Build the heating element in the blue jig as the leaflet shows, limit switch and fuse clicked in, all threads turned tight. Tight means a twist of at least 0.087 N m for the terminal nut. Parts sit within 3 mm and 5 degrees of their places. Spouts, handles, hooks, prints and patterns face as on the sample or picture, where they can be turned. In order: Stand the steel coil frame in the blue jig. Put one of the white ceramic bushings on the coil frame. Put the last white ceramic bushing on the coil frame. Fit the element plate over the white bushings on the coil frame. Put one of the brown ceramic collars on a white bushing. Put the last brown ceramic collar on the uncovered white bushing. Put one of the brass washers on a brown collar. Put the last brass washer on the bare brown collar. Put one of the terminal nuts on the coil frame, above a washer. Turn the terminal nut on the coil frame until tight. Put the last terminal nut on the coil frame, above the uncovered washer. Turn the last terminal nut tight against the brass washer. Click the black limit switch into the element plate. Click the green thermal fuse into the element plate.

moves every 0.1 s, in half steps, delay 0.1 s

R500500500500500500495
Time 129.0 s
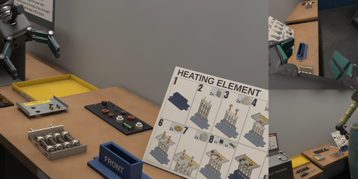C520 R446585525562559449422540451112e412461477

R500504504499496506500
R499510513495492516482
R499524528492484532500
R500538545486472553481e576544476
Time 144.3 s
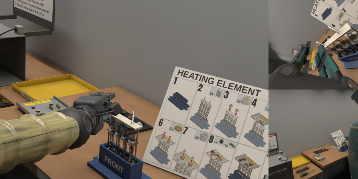C520 R490607521526512596510598485026e428567360

R485500521493498493500e510492506
R484500523493498493500e511504509
R485504521493500496500e509514505
R485502517493500496506
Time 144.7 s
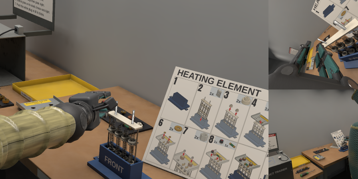C520 R486608525526517595515597479026e430567362

R483502516494498494500e509496508
R484500518494500494500e515474514
R487500518494502494500e516462517
R487502518493502496500e518450520
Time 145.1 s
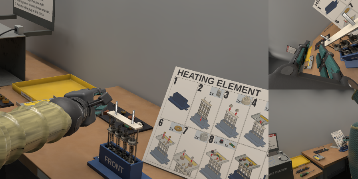C520 R483608528526519595518595476032e433564365

R489502514493500496500e517444522
R490502513494500494500e516446524
R487502513494500494500e516450527
R486502515493500496500e516452527
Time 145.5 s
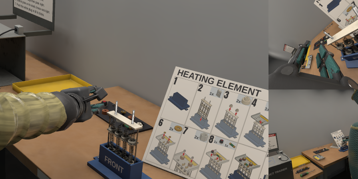C520 R481608531527522594522594472032e435555368

R488502516493500496500e515454526
R489500514493500496500
R487502513493498496507
R485500524491498492500e520442543
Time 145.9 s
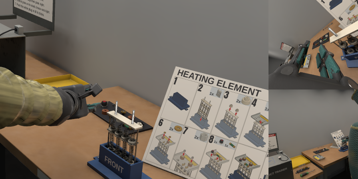C520 R478609534528526593525591467032e439543375

R481506538486498489500e533408577
R479508548481496486500e536382605
R477508552479496485506e531378618
R486508553477494484500e524394621
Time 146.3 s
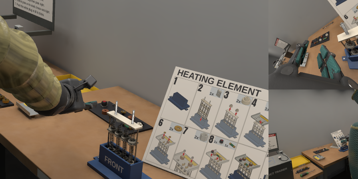C520 R474610543528534590534584458043e446521396

R500508557476492483500e520404628
R511510561476490483504e512406637
R527512566471488482500e507412645
R546512573468486480504e503428648
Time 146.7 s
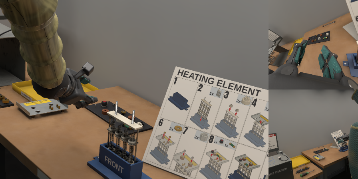C520 R475613555527546584547570446049e449501424

R561512576468484480500e498438652
R570516574469482481503e495454645
R571514572469482481500e497472627
R571512572467482482503e502490614
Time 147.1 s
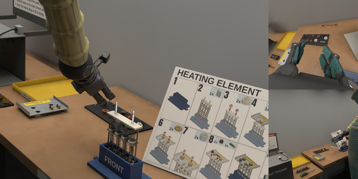C520 R489616571525561575564548440057e449492454

R572512570467484482500e505500606
R572514570469484481504
R572514570469484481500
R572514570469482481500
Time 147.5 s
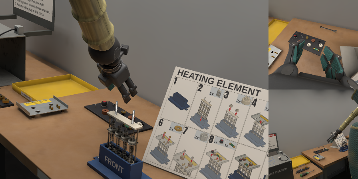C520 R505619586525575562577523440064e452494476

R564518563471484482500
R556528554476488485500
R539532536484492488500
R518534516493496493503
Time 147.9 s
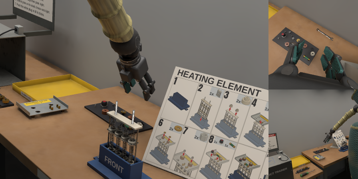C520 R519624599528583549585503447064e454502493

R504522500499500497503
R501510498
R500500500
hold
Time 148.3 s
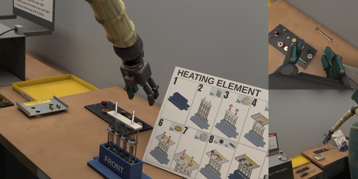C520 R520628600529583548585500447067e455504495

hold
hold
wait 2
R501500498
hold
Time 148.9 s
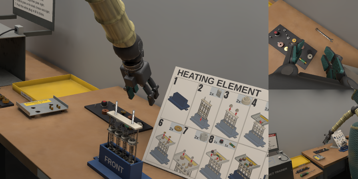C520 R520628600529583548585500447067e454504495

hold
hold
R498514499500494500490
R498530499500488500472
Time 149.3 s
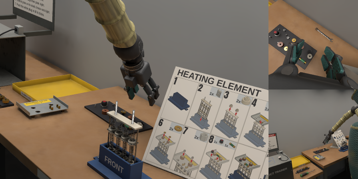C520 R520629600529583548586500449065e456505494

R502546497500484500500
R501554498500482500484
R498554499500482500500
R498548499500486500500
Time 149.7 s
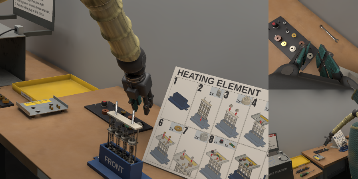C520 R520640600522583551592500460030e464518488

R500540500
R500534500
R497528501
R498522499
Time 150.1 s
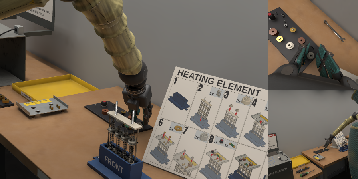C520 R520648600521583551593500463030e467524488

R500516500
R500512500
hold
hold
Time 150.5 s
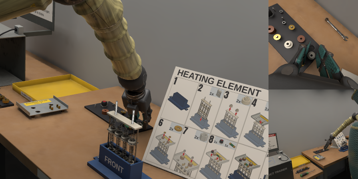C520 R520650600521583552593500463031e468525488

R500502500500500500487
hold
hold
hold
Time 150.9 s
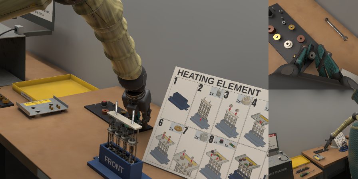C520 R521650600521583552593500463024e468525488

hold
R497502501500500500492
hold
hold
R499486502
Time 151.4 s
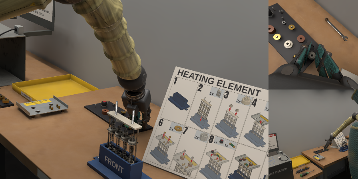C520 R521650600521583552593499463024e468525489

R500468500
R500446493
R497432482500502500500
R497424463499504502500e477440462
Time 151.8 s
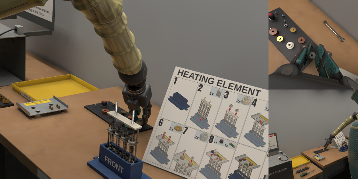C520 R521642598521583552593499463024e466519484

R496426446499508502500e472434454
R493430432500510500500
R492436422498510499500
R493436420497510501500
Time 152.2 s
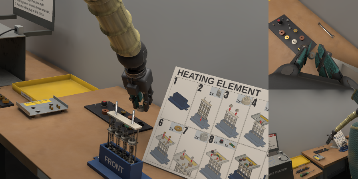C520 R519626586524583550590500457024e458504473

R494438419497510501500
R495440417498510499500
R494444414498510499500e454444438
R493446413499512502500
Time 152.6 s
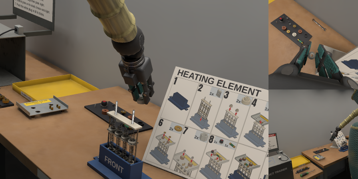C520 R518613568529583548587499450024e449491459

R492448410499512502500
R493454409498510499500
R492458406498510499500
R492460406497512501500e449466433
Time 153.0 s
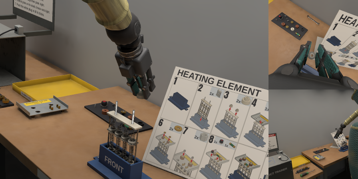C520 R516604550532583546583499444024e442485446

R492462406497512501500e448470435
R492468410498510499500e452476437
R494478419500510500500e457484445
R497496448e476490474
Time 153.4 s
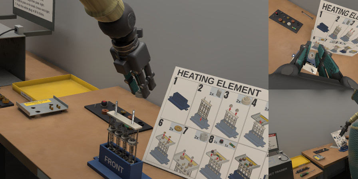C520 R514595528536583543578499437024e429478428

R499514478e497498498
R502514497e502498508
R500506500498500499500e501500506
Re499500502
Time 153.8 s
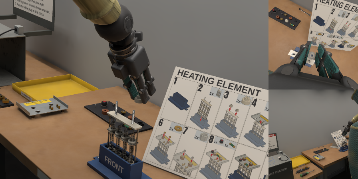C520 R514597523537583542576499435024e428477428

hold
hold
R494502494
R487506483
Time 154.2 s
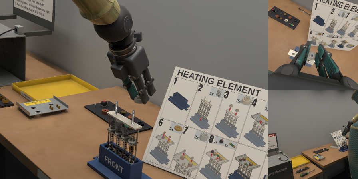C520 R514597523537583541576498435024e428477428

R483508478
R487508480500502500500
R493510489
R497510498
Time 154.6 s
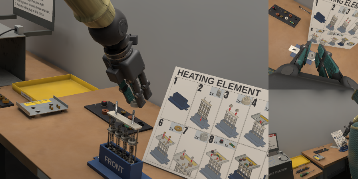C520 R511599519537583541576498435024e426476426

R498510499
R498508499
R500508500
R499512502
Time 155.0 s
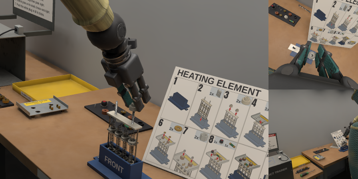C520 R510601518537583541576498435024e427477427

R499524502
R499532502
R499532502
R499528502
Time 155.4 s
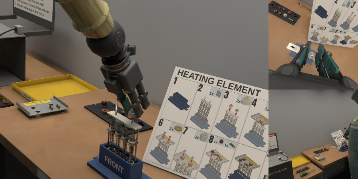C520 R510607519537583541576498435024e429477432

R500522500
R498514499
R497508501
hold
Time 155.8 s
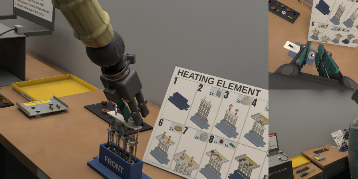C520 R510611518537583541576498435024e431477435

hold
R500502500500500500510
R500502500500500500508
hold
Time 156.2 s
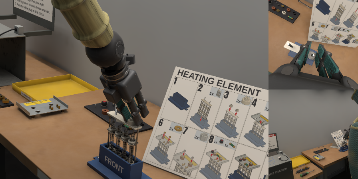C520 R511611518537583541576498435030e431478434

hold
R499494502
R499480502
R499460506
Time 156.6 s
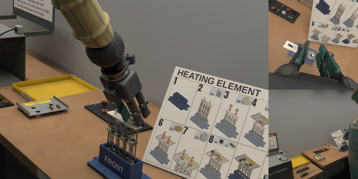C520 R510610519537583541576498435032e430477433

R498442515
R496454540e490488505
R495490570500498500500e508486559
R495520591e522488598
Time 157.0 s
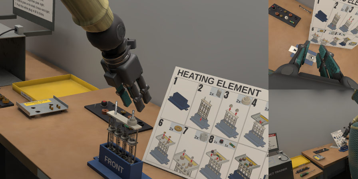C520 R510601522537583541576498435032e428476431

R491534598500498500500e524494614
R489536597502498501500e520498616
R490536595502496501500e517504617
R490538595e515510613
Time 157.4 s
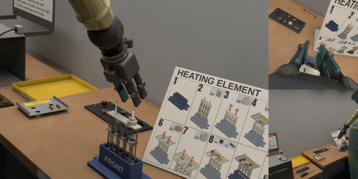C520 R508608545536583542577499436032e433475461

R492538596
R490536595501498498500
R490536595
R490536595502498501500
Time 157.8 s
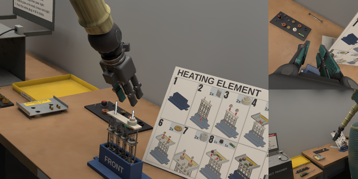C520 R507616566536583542578498437032e435479485

R490536595502498501500
R492536594
R491536594500498500500
R490536595500496500500
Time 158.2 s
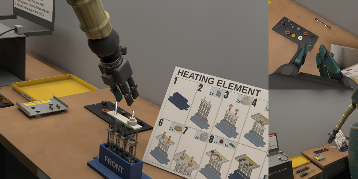C520 R505624587535583543579499438032e437486504

R493538595
R492540585501498498500
R492542570
R495542546
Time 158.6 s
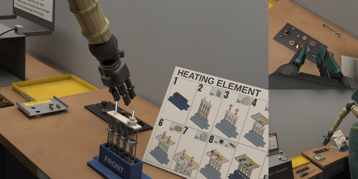C520 R504631604534583544580499440032e437494517

R499538521
R501524506
R498510499
R498500499
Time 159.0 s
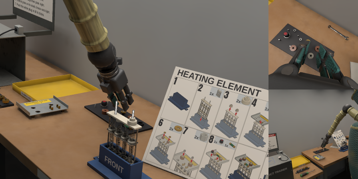C520 R504639611534583544580499440032e437500526

hold
hold
R501512498
R503524499502498501500
